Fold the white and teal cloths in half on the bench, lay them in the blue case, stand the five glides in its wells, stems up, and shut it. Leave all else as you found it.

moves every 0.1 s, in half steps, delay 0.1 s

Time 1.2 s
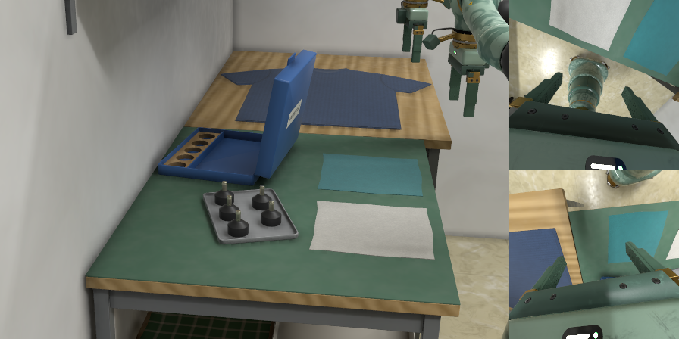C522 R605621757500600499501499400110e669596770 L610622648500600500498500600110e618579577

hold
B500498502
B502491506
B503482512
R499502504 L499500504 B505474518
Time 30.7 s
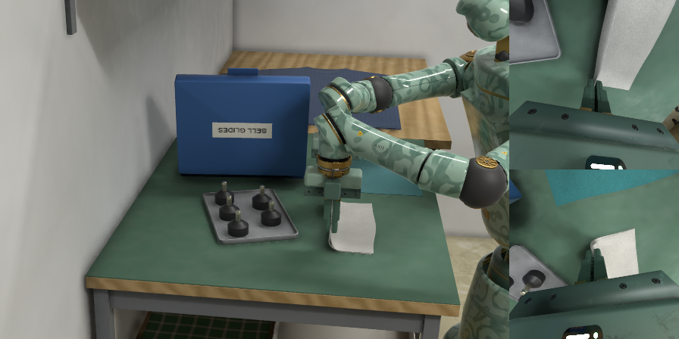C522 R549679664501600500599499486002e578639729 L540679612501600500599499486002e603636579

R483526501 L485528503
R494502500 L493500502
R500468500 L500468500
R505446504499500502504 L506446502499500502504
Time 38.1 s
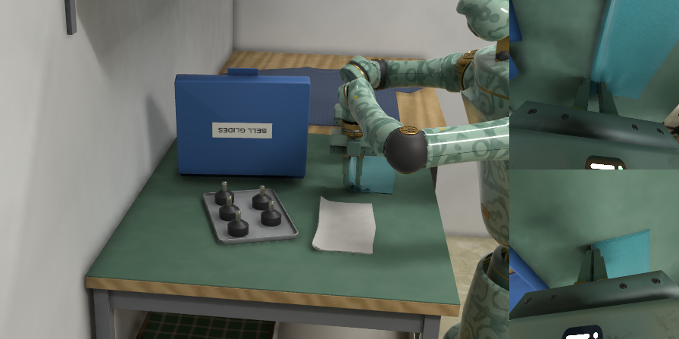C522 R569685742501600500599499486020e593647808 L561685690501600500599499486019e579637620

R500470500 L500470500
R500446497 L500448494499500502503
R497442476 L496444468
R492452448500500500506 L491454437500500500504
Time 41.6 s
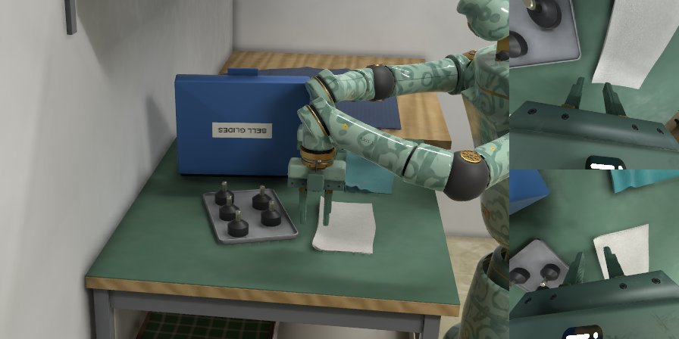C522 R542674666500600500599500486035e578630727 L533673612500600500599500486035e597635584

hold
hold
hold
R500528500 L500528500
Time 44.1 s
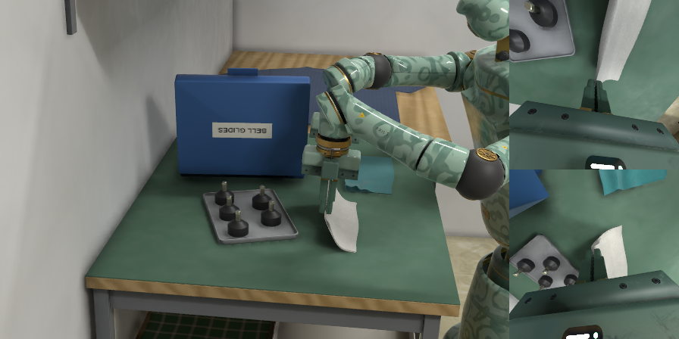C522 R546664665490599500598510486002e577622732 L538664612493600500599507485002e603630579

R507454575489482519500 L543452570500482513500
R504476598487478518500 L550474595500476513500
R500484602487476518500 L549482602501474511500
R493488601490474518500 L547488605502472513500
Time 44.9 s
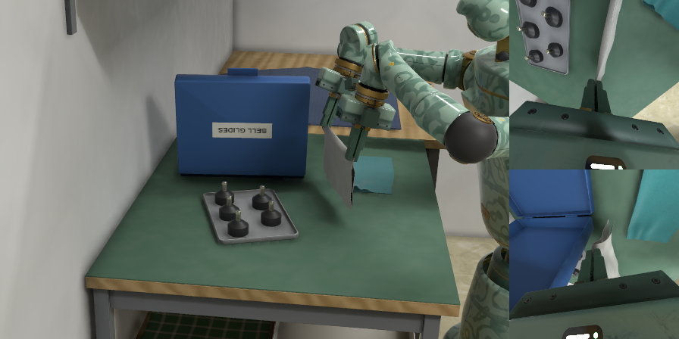C522 R544650698465591478592538511002e575626778 L554650646475597495595525518002e598615586

R446490582501470524500e526558562 L514488607510464513500
R440492570503470524500 L508490601510462513500
R437492559503470524500 L502492596511462512500
R436494548504472527500e511528515 L496494588512464513500e477470583
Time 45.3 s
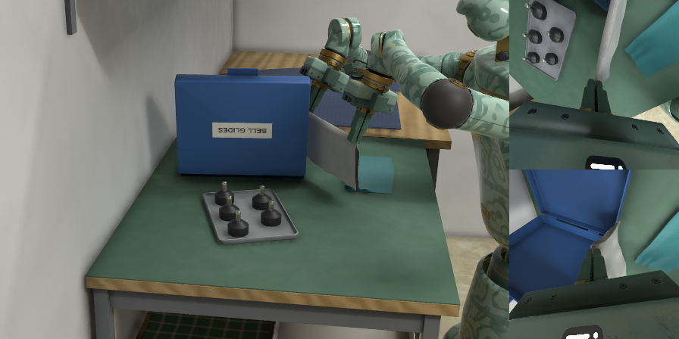C522 R531648717456584468578553532002e581639793 L557648671467594492582533547002e589602607

R434494538505474528500e510542506 L491494582512464513500e481478578
R430494524505474528500 L486496575512464513500
R427496512506474526500 L480496570514464514500
R426496503509474526500 L474496562515464513500
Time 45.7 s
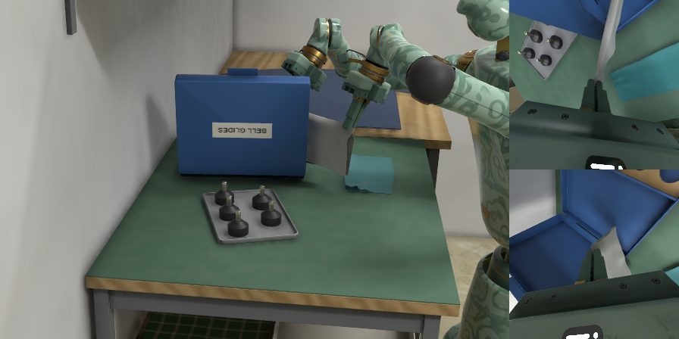C522 R518647723449577462562564546002e582645793 L555647685462592490566534566002e586598619

R426494495511474528500 L469496558515464513500
R427496487511476528500 L465496554515464513500
R426496485511478528500 L460496553518464513500
R427494480512480529500 L457496550518466513500
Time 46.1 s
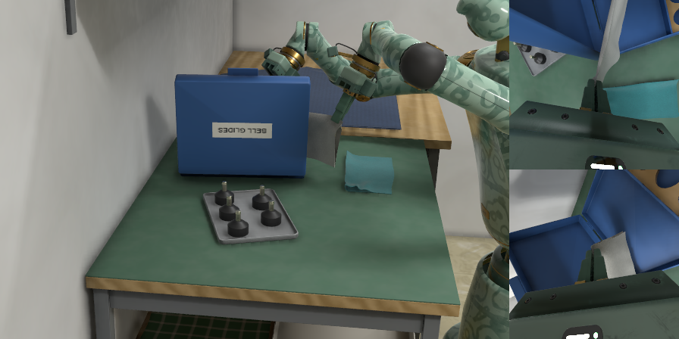C522 R503646723444571457540569560002e580648786 L549646698457590488544532584002e585595633

R429494476512480529500 L456496549518466513500
R431494473514480530500 L451496548518466513500
R432494471514480530500 L449496548518466513500
R436498467514482527500 L445502540518470513500
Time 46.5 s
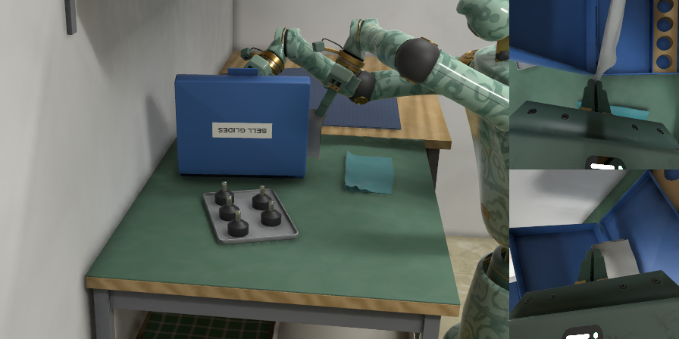C522 R488646719438563454517568571002e576647777 L540646708453587488518523596002e585596645

R440508465512486523500 L447508528517474511500
R449524462510492516500 L452526504512482508500
R459542465507496511500 L461544488507490504500
R473554488505500507500 L476556498507496501500
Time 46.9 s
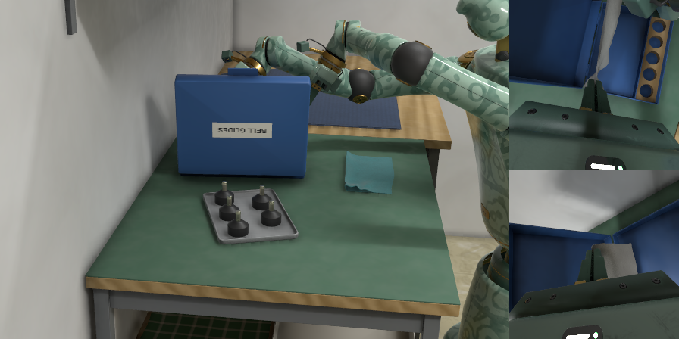C522 R476648712434558452499563577002e573643766 L529648713449585487498514599002e585601653

R489560517507500504500 L492560522510498501500
R498558543512500502500 L502558547520500501500
R501556554517500501500 L506558561530500499500
R501558554521498503500 L505560562537498500500
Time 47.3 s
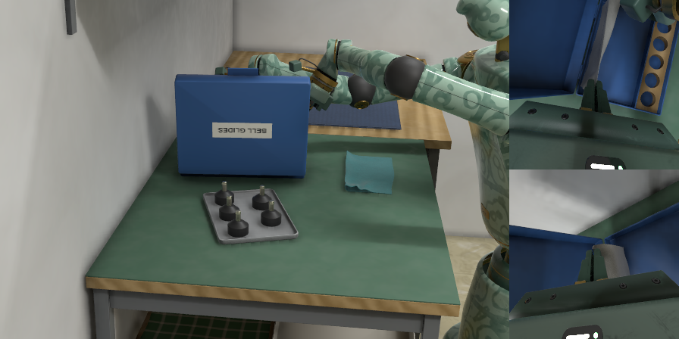C522 R472661715433560455497557582002e575648766 L525661718448585495496503600002e581611654

R501562551526496504500 L504564564540496500500
R501564548526496504500 L505564562540496500500
R501560545523498504500 L506560558537498497500
R502554541517498501500 L506554552530498499500
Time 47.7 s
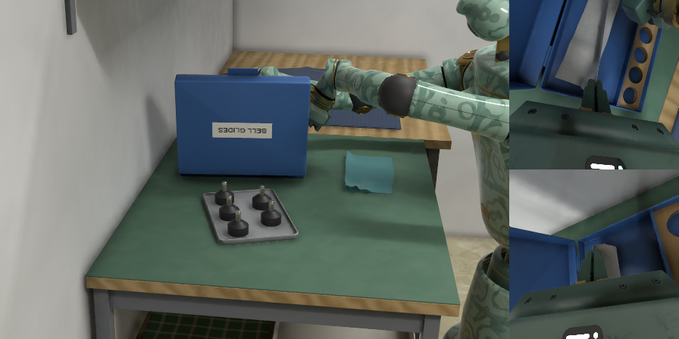C522 R472673724433565463494544589002e576652769 L525673729448585513492481598002e580619655

R501544535513498500518 L505544544521498500518
R502524523 L505524528
R502504510 L502504513
R502492510 L501492508
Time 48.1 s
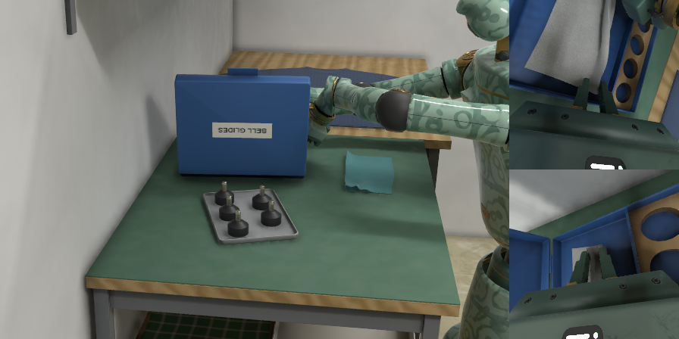C522 R472682731433568468492536593020e577655772 L525682738449582524491466594020e579627657

R501482517 L503484515
R506462518 L506466518
R510444513 L508446515
R515426505 L513426503
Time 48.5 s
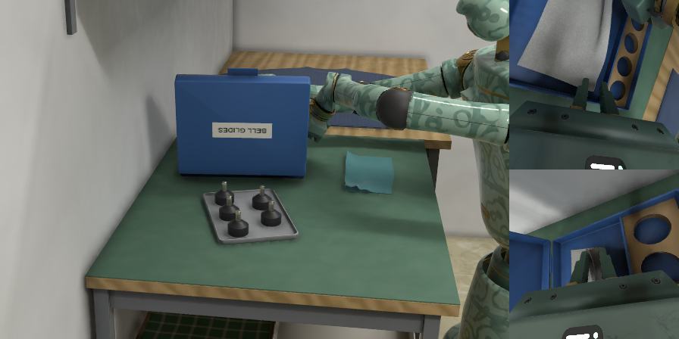C522 R473678734433568469492536593020e577654774 L526678740449582525491466594020e580625660

R518418497 L517418499
R514440496 L511442496
L507478498
R500498500500500500500
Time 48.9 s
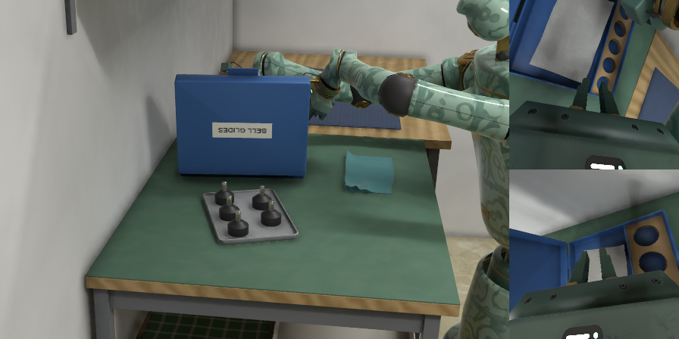C522 R476664734433567469492536593020e577649777 L528664741448582525491466594020e581618659

L500500500
hold
R501498498
hold
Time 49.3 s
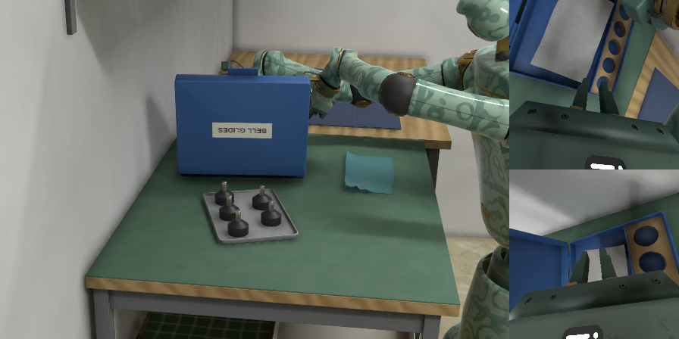C522 R476664734433567469493536593020e577649777 L528664741449582525491466594020e581618659

L501500498
hold
hold
hold
R512500505495506493500 L516502485494510500500
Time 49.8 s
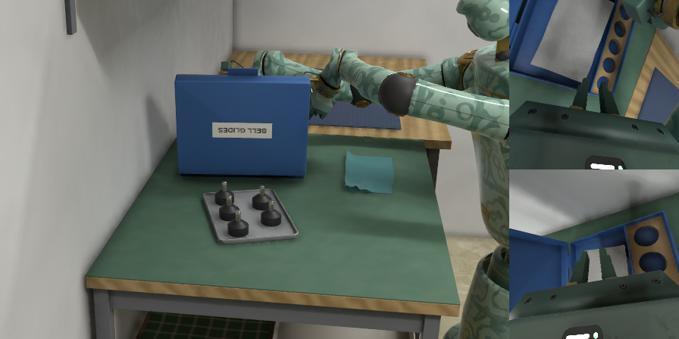C522 R475664734433567469493536593020e577649777 L528664740449582525491466594020e581618659

R525502511492512485503 L529504469487522500503
R538504517488518477500 L540504456480532499500
R548504520485522474500 L545506447474538496503
R556506524485526471500 L548508441471540497500e495484444
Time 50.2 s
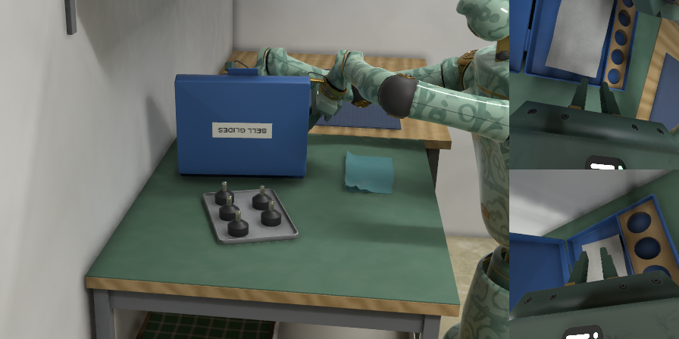C522 R481665737438573470506542591023e577650779 L534665734453585525507476597025e579617652

R561508523486528470505 L545508438471542497504e497486445
R566508522486530470500 L542506438473544495500e497490451
R568508521488530468504 L538506440474544496503
R573508520489532470500 L535508443475544495500
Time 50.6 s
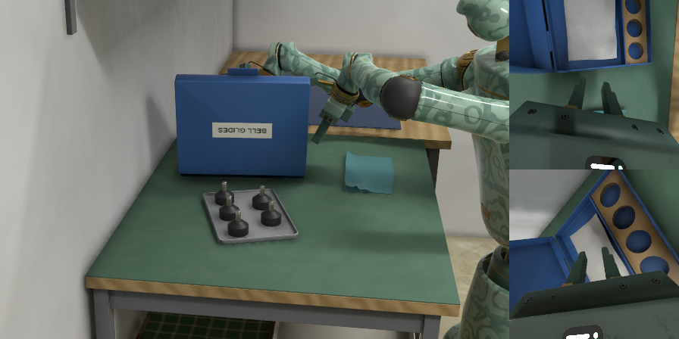C522 R493667741448581474533547582032e580652786 L543667721462590521536494593032e578614641

R575508519489534470504 L532508443475544495504
R578508516492534469500 L528508445477546493500
R582506515492536469500 L527508447477546493500
R585506512495536469500 L524508450478546492500
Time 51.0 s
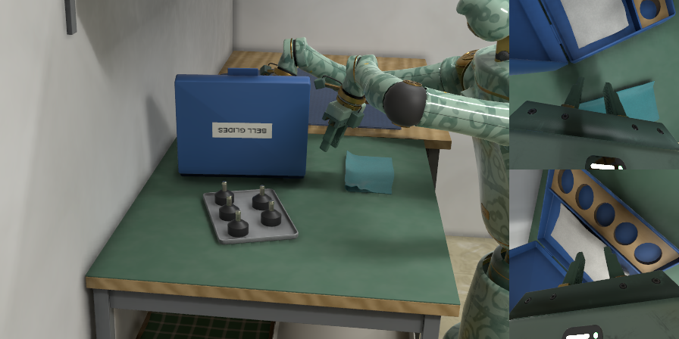C522 R511668745461590479564542565036e585651796 L550669709472595516566507574036e579615629

R589508510496538471500 L522506453480546493500
R589508507498540472500 L519506456481546492500
R591508504498542472500 L518508457482546490500
R595506499499542473500 L515508460482546490500
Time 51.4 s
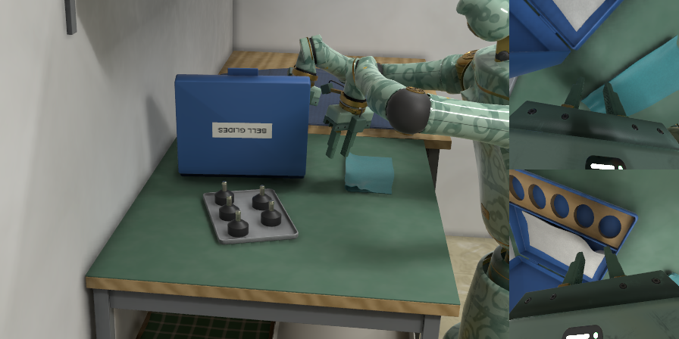C522 R526670747472595485583531545036e588648802 L553670701480597511585511551036e579616624

R596506498501542474500 L514508465485546490500
R599506495502544473500 L512506468487546491500
R597508491504544474500 L512506471488546490500
R593506487505542475500 L511506475488544490500
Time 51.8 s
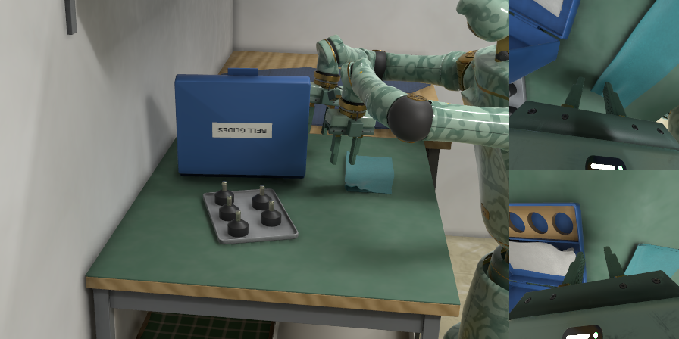C522 R546672746486599492597515517036e592640809 L556672693490599506598509519036e579619620

R588506486505540478500 L508506481491542489500
R577504487507536482500 L507506485492536491500
R563504488507530485500 L506504490494528492500
R536502491 L505502494495516496500
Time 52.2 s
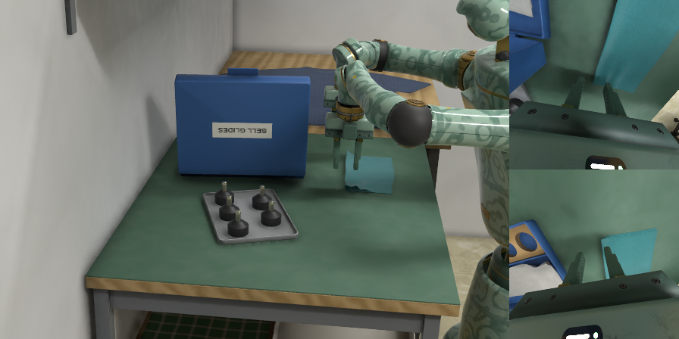C522 R564673743498600500599502488036e592631810 L557674689499600501599501488036e579622620

R515500497501506496500
L502498501500500500500
L502498501
R501498498
hold
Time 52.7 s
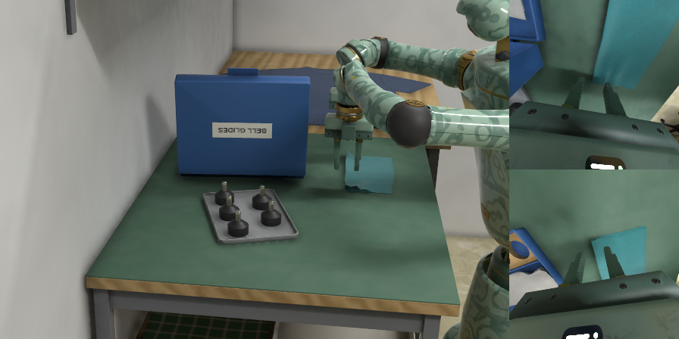C522 R566673743500600500599500486036e592631810 L558674689500600500599500485036e579622620

R503498497
R503498497
hold
R501498498
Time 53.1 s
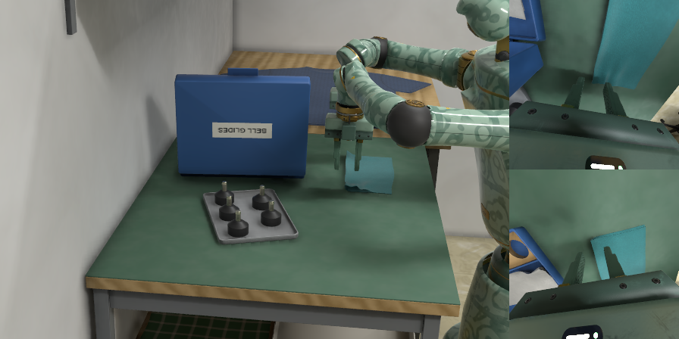C522 R566673743500600500599500486036e592630810 L558674689500600500599500486036e579622620

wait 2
R496530499 L497528503
R491560498 L495554506
R491564498498500499500 L496560505
R498544499499500502492 L502542501500500500492
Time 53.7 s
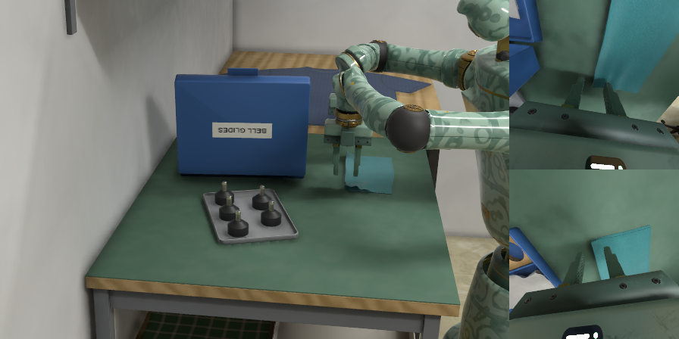C522 R565681742501600500599499486036e592637809 L557681690500600500599500486036e578628621

R508522499 L511522499
R517506499500500500484 L517508499500500500484
R518500497 L518500497
R515498497500500500494 L515498497500500500494
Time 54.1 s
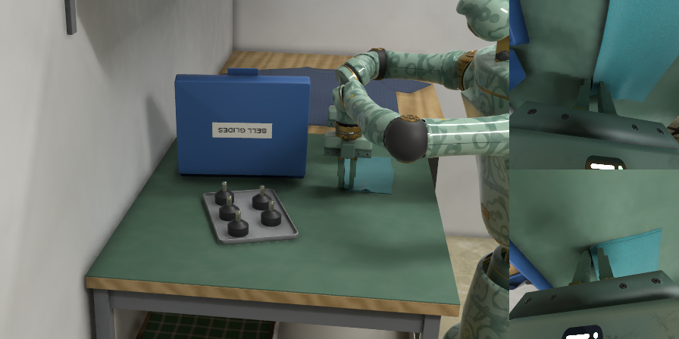C522 R566686742500600500599500486012e592639810 L558685690500600500599500486012e578630620

R514498499500500500488e503506503 L513498498500500500494
R514498499 L513498498500500500495
hold
hold
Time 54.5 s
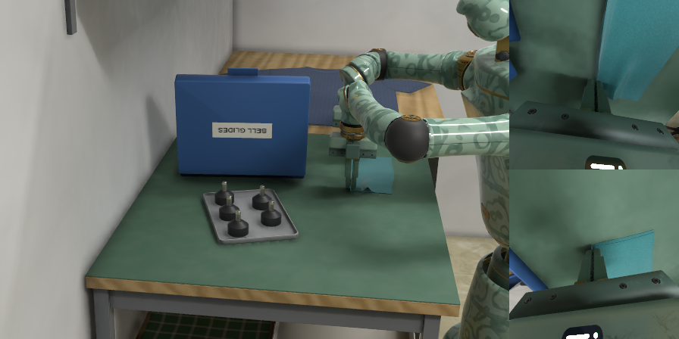C522 R569685742500600500599500486002e593639810 L561685689500600500599500486002e579629619

L502498501
hold
hold
hold
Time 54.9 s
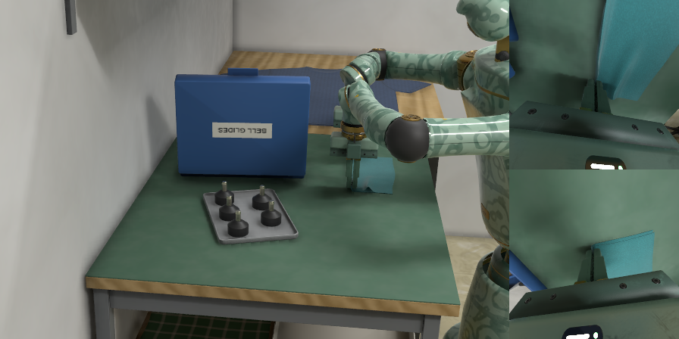C522 R569686742501600500599499486002e593639810 L561685689500600500599500486002e579629619

hold
hold
R502500501
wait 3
R502472501 L501472498
R502442501500500503500 L503444500500500503500
R504412498499500510500 L504414498499500507500e505446497
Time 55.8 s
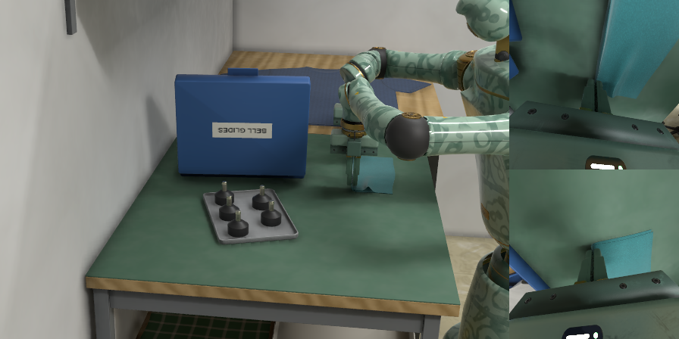C522 R569682742500600500599500486002e593638810 L561682689500600500599500486002e579628619

R507398498500500518500 L506400500499500510500
R504392498500498521500 L504392498500498513500
R496400499500494521500 L505400497500494513500
R471428497497484519500 L502428494500484513500
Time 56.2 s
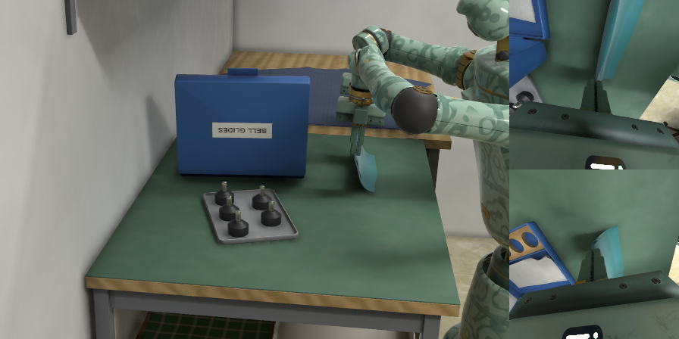C522 R570661742488599499598512487002e593625811 L562661689492600500599508487002e581614619

R449458496494474516500 L500460494501474511500
R431482494493468515500e490538494 L497480495502466510500
R424488493493464518500e487550491 L495488496502462510500
R424492490494464519500 L494490498502460510500
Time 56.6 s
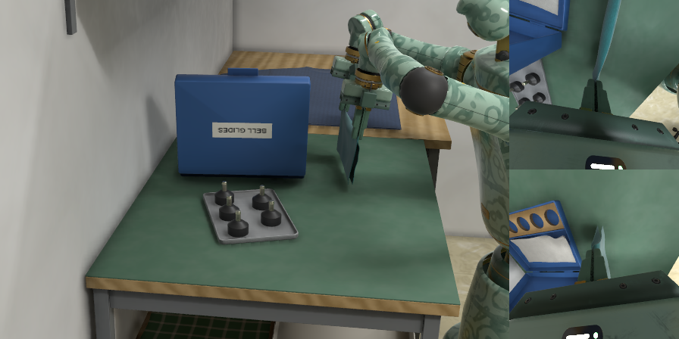C522 R559653741478597492597523504002e593624810 L562653688485599499599515506002e584604618

R424492488496464520500 L494492500504460511500
R422492486497464521500 L493490505504462511500
R422492484497464521500 L494490508505462512500
R422492484496466523500 L491490513505462512500
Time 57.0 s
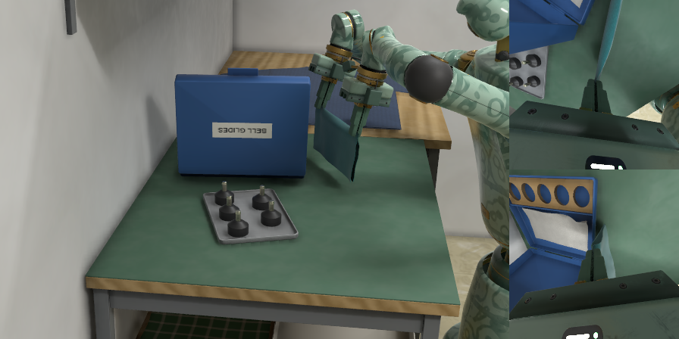C522 R541651737468593481588537531002e588635805 L560651689477597496590523537002e586597620

R423492482498466524500 L490492515508462512500
R423494482499468526500e480550459 L487492521508462512500
R425494481501470527500e479548453 L485492524508462512500
R423494479502470525500e481542452 L482492527510462513500
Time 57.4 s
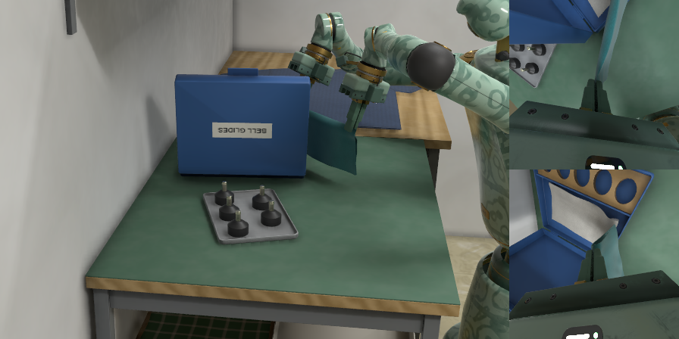C522 R527650734460587472573549547002e585642799 L558650692471595494576527558002e587594624

R423492479504470527500 L478490529510462513500
R424492478502472528500 L474492533511464512500
R426492476504474529500 L472492536512464513500
R424492475504474529500 L468492538511464515500
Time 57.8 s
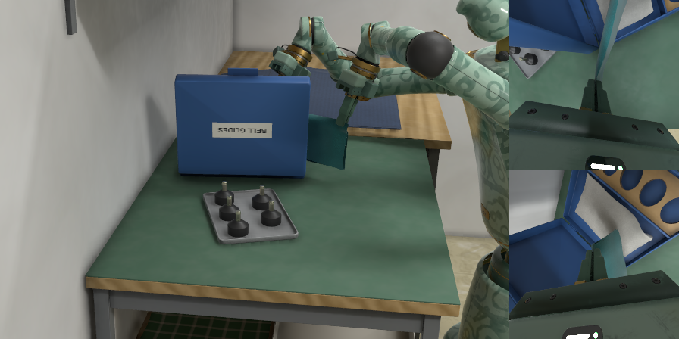C522 R511648730452580464552559562002e581648789 L553649699465593492555528578002e588590632

R424492472505476531500 L463492537511464515500
R424492469505478531500 L458490537514466514500
R426492466507478532500 L455492535515466516500
R426490463507480532500 L450492534514466517500
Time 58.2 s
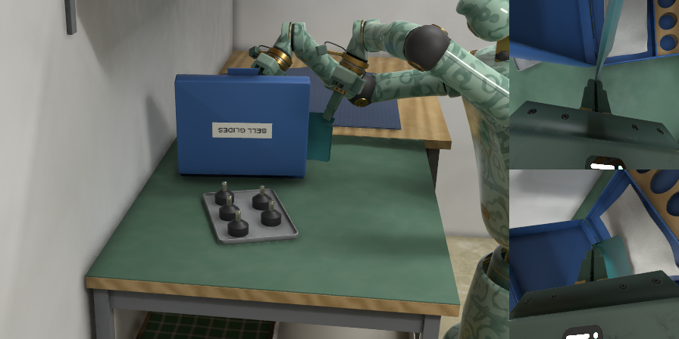C522 R495647723444571458528564571002e577650779 L544647706458590490531525592002e589589642

R427490462506482534500 L445492534514466517500
R429494460506486534500 L442494532515468516500
R431498457507488532500 L439500522515472516500
R440514454506492521500 L446516501511480512500
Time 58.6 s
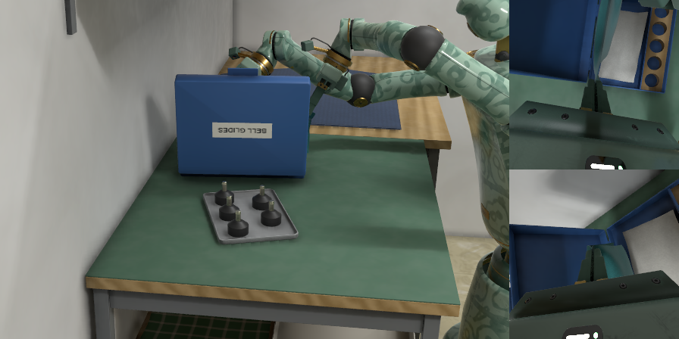C522 R480646715436561453505565576002e575647769 L532646713451586487505517598002e589591653

R451534459505496512500 L456534484508490506500
R472550484505500507500 L475550495507496501500
R487558515506500505500 L493558518510500501500
R498560543510500503500 L504560545518500500500
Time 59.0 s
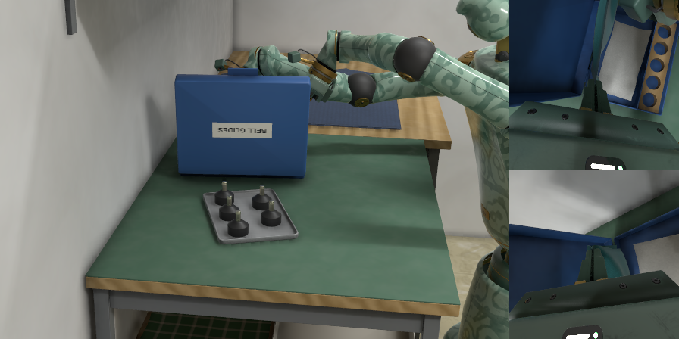C522 R472654709433558453498561579002e573644760 L524654712449585489496511599002e586597655

R501558554517500501500 L506558561530500499500
R501560554524498502500 L507560563537498500500
R501564551526496504500 L507564563540498500500
R501566548524498502500 L506564561538498498500
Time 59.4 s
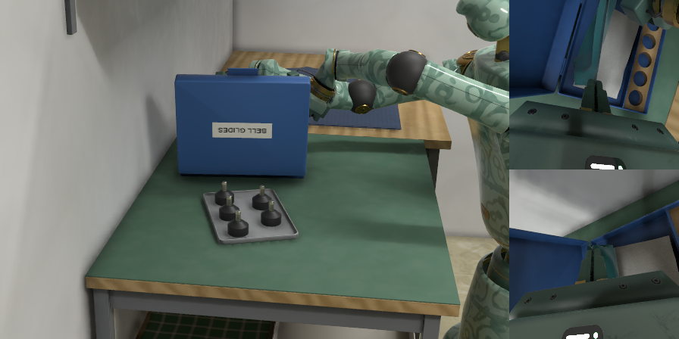C522 R472668721433563461495549587002e575652766 L524668725448585508494487599002e583608656

R502562547523498501500 L506560558537498497500
R502554544519498503500 L506554552530498499500
R502546538514498502518 L506546545521498500518
R501526524 L506526526
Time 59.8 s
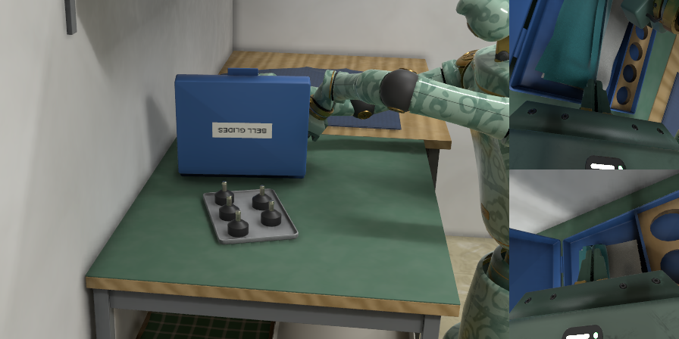C522 R472679729433567468493538592002e577655769 L524679735449583523491469595002e581615657

R501506511 L505506512
R501490508 L501490508
R503480515 L503482515
R506468518 L506468518
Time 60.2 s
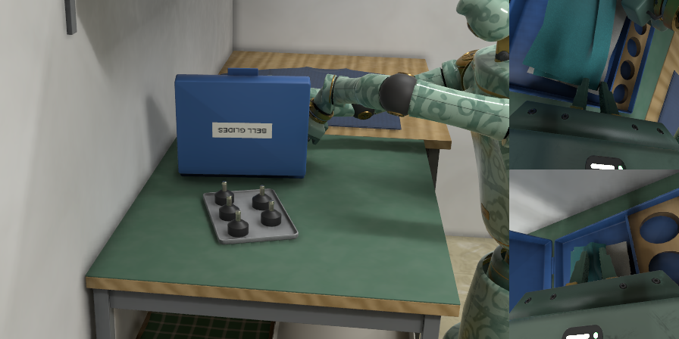C522 R472680732433567469493536593020e577656770 L524680738449582525491466594020e581618659

R510450513 L510452513
R515430505 L515430505
R518422497 L518424497e509450492
R514446496 L513446498
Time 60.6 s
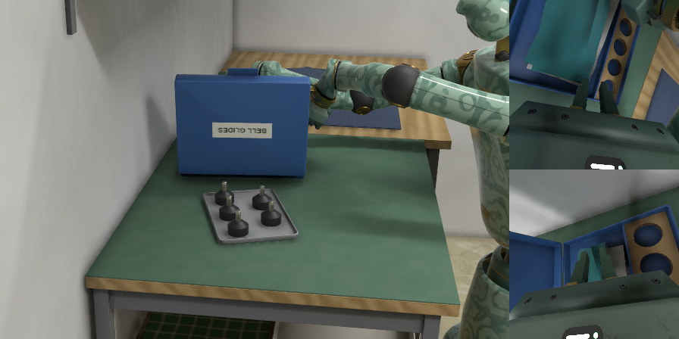C522 R474667734433567469493536593020e577652774 L527667740449582525492466594020e583611660

R506478500
L500500500
hold
hold
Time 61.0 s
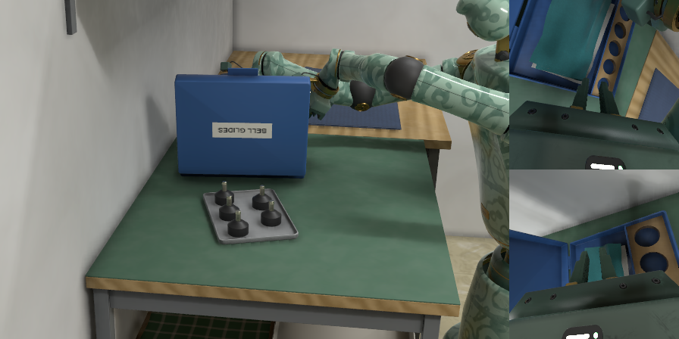C522 R475664734433567469493536593020e577651774 L527664740449582525492466594020e583609660

Re499490510
Re500480521
Re499474526
Re499472526
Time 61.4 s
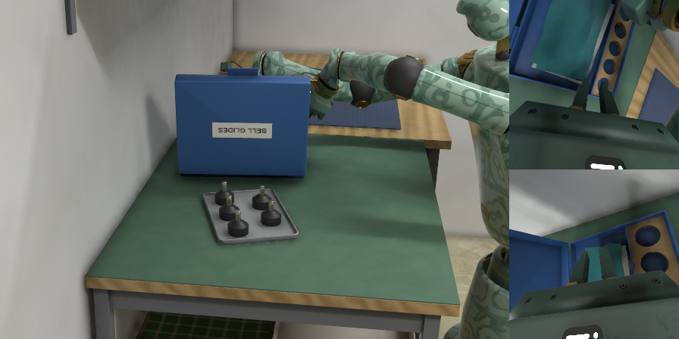C522 R475664734433567469493536593020e577648777 L527664740449582525492466594020e583609660

Re500470521
hold
hold
hold
